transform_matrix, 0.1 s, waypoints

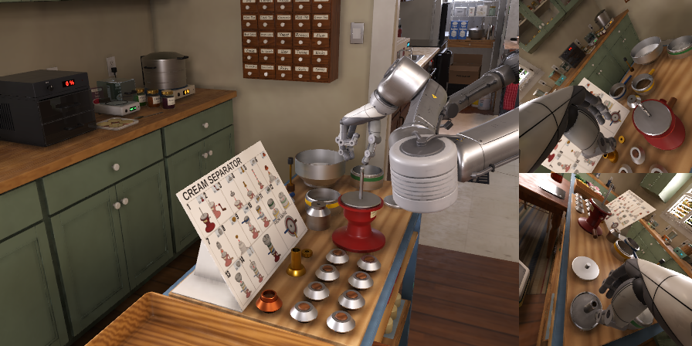R 476 -359 90, 0 0 -100, 57 82 0, 30, tips 15 28 134, 26 74 136, 7 74 135, -11 43 71. L 530 150 296, 4 9 -100, -92 39 -1, 33, tips 15 -26 134, 26 -76 135, 7 -76 135, -11 -43 71. Base. Camera 267 1254 679, 41 -84 -35, -90 -43 -2
right matrix: -0.822 0.569 0.001 0.476 0.569 0.822 0.000 -0.359 -0.001 0.000 -1.000 0.090; gripper: 0.030; thumb: 0.015 0.028 0.134; index: 0.026 0.074 0.136; middle: 0.007 0.074 0.135; ring: -0.011 0.043 0.071
left matrix: -0.389 -0.920 0.045 0.530 -0.916 0.391 0.088 0.150 -0.099 -0.007 -0.995 0.296; gripper: 0.033; thumb: 0.015 -0.026 0.134; index: 0.026 -0.076 0.135; middle: 0.007 -0.076 0.135; ring: -0.011 -0.043 0.071
base: 0.000 0.000 0.000

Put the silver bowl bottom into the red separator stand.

right matrix: -0.817 0.577 0.000 0.476 0.577 0.817 -0.002 -0.359 -0.001 -0.001 -1.000 0.091; thumb: 0.014 0.028 0.134
left matrix: -0.553 -0.833 0.016 0.528 -0.832 0.554 0.029 0.249 -0.033 0.002 -0.999 0.314; thumb: 0.015 -0.025 0.134; index: 0.026 -0.075 0.135
base: 0.000 0.001 0.001
